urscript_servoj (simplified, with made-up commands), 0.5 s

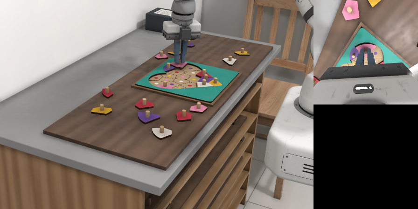R joints 30 42 99 0 38 20, 542 -283 44, 1 0 -100, -77 -64 0, 9. Torso joints 442. Camera 41 1165 617, 33 -84 -44, -92 -39 4
servoj([0.5304, 0.7369, 1.7306, -0.0006, 0.6667, 0.3528])
rq_move(234)
set_torso([0.442])

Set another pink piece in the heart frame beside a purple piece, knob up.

servoj([0.5284, 0.7517, 1.7145, -0.0005, 0.6682, 0.3550])
rq_move(239)
